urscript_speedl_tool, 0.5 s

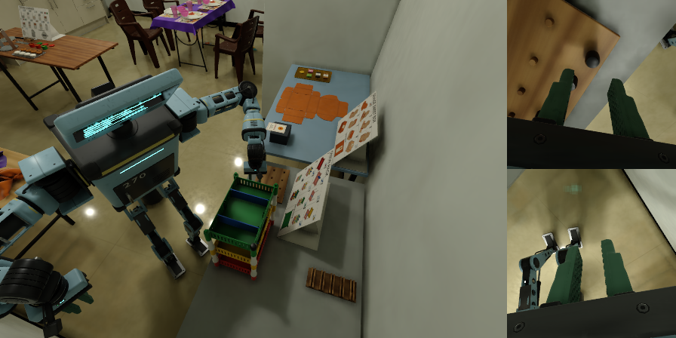R -457 713 146, 0 100 1, -70 1 -71, 22. L 8 971 773, 0 100 1, -100 0 -2, 37. Base. Camera 1070, 0 75 66, 100 0 0

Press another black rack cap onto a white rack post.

speedl(in_tool([0.000, 0.000, 0.000, 0.00, 0.00, 0.00]), a=5) # right
rq_move(205) # right
speedl(in_tool([-0.004, 0.002, 0.048, 0.00, 0.00, 0.03]), a=5) # left
rq_move(170) # left
set_base([0.000, 0.000, 0.000])
